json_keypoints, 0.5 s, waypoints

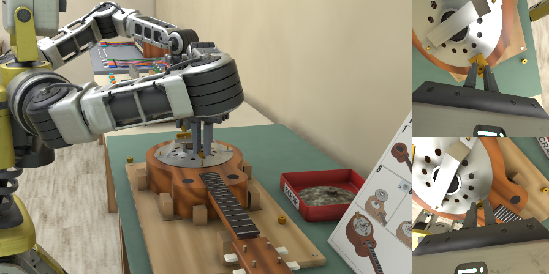R 370 -176 112, 0 0 -100, 53 -85 0, 16. L 412 -6 121, 0 0 -100, -52 85 0, 16. Base. Camera -145 -1092 485, 47 82 -31, 87 -50 0
{"right": {"points": [370.1, -176.4, 232.0, 360.4, -161.0, 112.0, 379.5, -191.2, 111.9]}, "left": {"points": [412.3, -6.8, 241.0, 402.8, 8.8, 121.0, 421.6, -21.7, 120.9]}, "base": [0.0, 0.0, 0.000]}

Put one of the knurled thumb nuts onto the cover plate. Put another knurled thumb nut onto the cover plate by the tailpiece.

{"right": {"points": [369.9, -177.3, 232.1, 364.4, -168.4, 112.1, 375.2, -185.5, 112.0]}, "left": {"points": [416.1, -15.3, 235.3, 409.7, -7.1, 115.3, 422.1, -22.9, 115.2]}, "base": [-0.1, 0.0, 0.000]}
